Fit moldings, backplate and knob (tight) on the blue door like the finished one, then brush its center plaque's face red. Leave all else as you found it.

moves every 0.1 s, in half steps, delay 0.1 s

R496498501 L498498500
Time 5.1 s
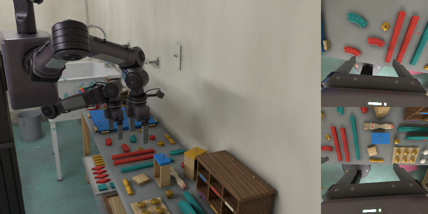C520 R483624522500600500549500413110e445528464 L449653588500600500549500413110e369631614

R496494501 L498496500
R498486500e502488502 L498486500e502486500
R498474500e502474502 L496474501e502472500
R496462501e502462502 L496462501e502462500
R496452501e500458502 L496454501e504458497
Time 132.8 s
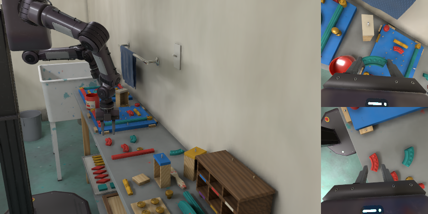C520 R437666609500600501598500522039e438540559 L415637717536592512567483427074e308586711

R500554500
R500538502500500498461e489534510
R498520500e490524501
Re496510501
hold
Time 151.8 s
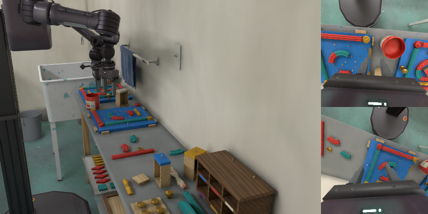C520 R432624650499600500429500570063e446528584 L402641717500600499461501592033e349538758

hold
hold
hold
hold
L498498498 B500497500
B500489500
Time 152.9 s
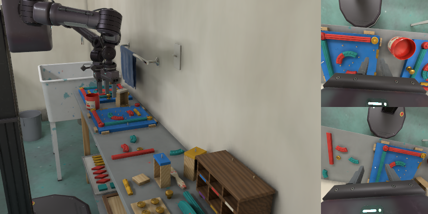C520 R437624635499600500437500577063e453527566 L408641704500600499461501592033e356538741

B499444501
B499441500
B499438500
B499437500
B500436500
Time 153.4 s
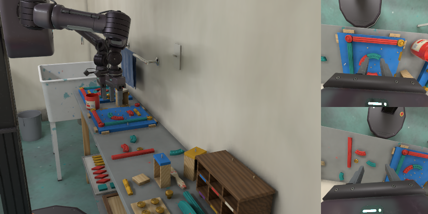C520 R449624609499600500436500577063e463527542 L419641677500600499460501592033e366538717

B500438500
B499440501
B499444501
B499449500
B499455500
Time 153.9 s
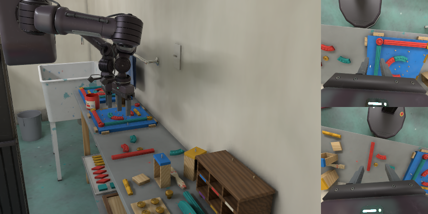C520 R463624575499600500436500577063e479527507 L433641643500600500460500592033e381538681

B500462500
B500470500
B500479500
B500488500
hold
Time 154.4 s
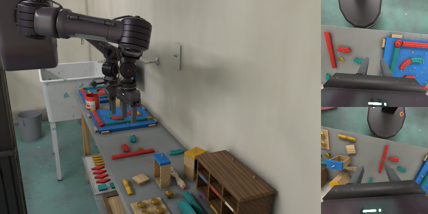C520 R470624559499600500436499577063e484527494 L440641628500600500460500592033e386538668

hold
hold
hold
hold
hold
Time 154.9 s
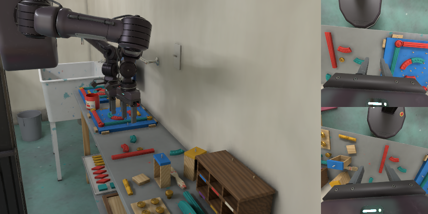C520 R470623560499600500436500577063e484527493 L439641628500600499460501592033e386538668

hold
hold
hold
R506508475 L513508478
R518520447 L531520453
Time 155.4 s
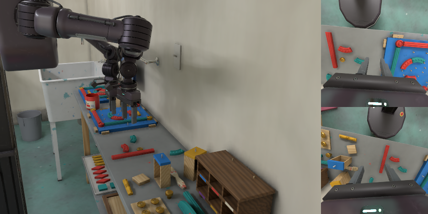C520 R470624559499600500436500577063e484527491 L440642627500600499460501592033e388539667

R531530423 L548530430
R537534410 L559534418
R535534406 L560536414
R531534410502500498500 L560536414
R524526430 L558536416
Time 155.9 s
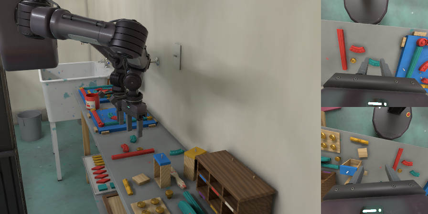C520 R479633537499600500436500577063e480528470 L455651607500600500460500592033e408549651

R517518449 L556538417
R508508474 L557536419
R501502494 L556534425
L545528439
L530520457
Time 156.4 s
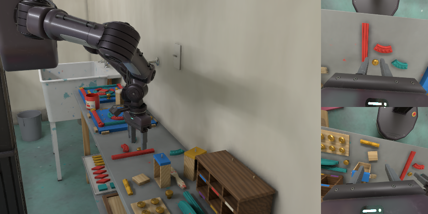C520 R483636527500600501436500577063e477528464 L470660587500600500460500592033e421556631

L515508480
L501500496
hold
hold
hold
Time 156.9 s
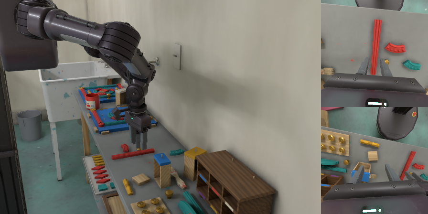C520 R482636528500600500436500577063e477528464 L474663581500600500460501592033e424557623

hold
hold
R498498502 L498500502
hold
R496498503
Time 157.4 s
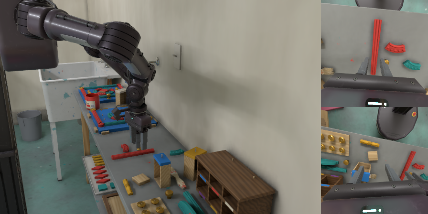C520 R483636528500600501436500577063e477528464 L474663581500600500460500592033e424557623

hold
hold
L494526501502500500500
L494552499
L494552499500500500500
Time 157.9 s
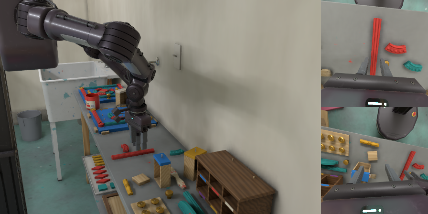C520 R482636528500600500436500577063e477528464 L474668581500600500460500592033e424558621

L498538500500500500467
L498520502
hold
hold
hold
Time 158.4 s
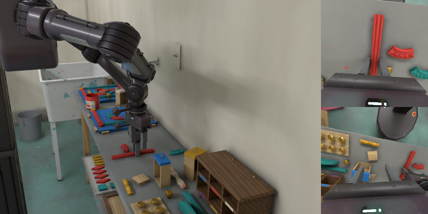C520 R482636528500600500436500577063e477528464 L474675581500600500460500592022e423562615

hold
L496494503
L496466503
L497430505500498500500
L494402515498490500500
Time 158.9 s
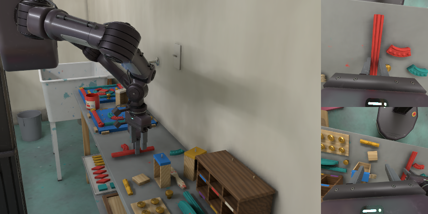C520 R483636528500600501436500577063e477528464 L474667581500600501460500592021e423559621

L489388532498482500500e497454575
L484394557500472500500e486454581
Re505492509 L481408578500460500500
L480430598498448500500
L476448611498442500500
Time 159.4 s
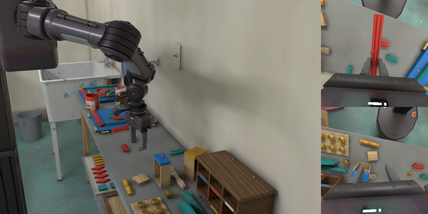C520 R483636528500600501436500577063e478528465 L471643595501600500437501578021e419550639

L475462617498438498500e444464573
L475468619498436498500e443462565
L475470619498438498500e440472556
L475472619500438498500
L475472619500438498500
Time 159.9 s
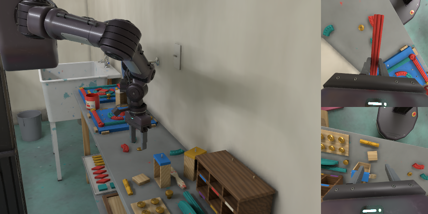C520 R482636528500600500436500577063e478527465 L464633631503600499403503523021e399541662

L475470619500438498500
L475470619500438498500
L476472613502440498500
L479476592502450500500
L484482567500464500500
